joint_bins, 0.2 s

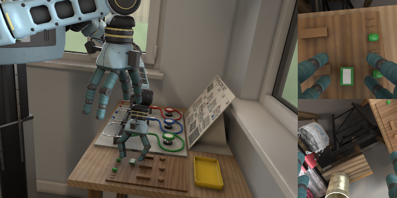R joints 81 17 -67 75 -104 108 144, 535 -69 334, 0 0 -100, 0 100 0, 112, tips 19 -66 131, 19 66 131, -19 66 131, -19 -66 131. L joints 33 56 -68 101 -114 48 -119, 421 184 37, 15 -38 -91, -93 -37 0, 50, tips 19 33 131, 19 -33 131, -19 -33 131, -19 33 131. Torso joints 844. Base. Camera 868 -474 522, -49 81 -31, 83 54 9

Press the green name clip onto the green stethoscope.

128 128 128 128 128 128 128 255 128 128 128 128 128 128 128 128 128 128 128 128 129 126 128 126 128 128 128 63 128 120 128 128 135 128 128 135 128 128 121 128 128 128 128 128
